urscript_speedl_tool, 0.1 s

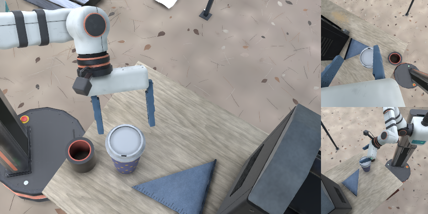R -67 654 299, 14 71 -69, -98 0 -20, 96. Camera 913, 7 88 47, 100 -8 0

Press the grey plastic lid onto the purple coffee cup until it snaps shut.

halt
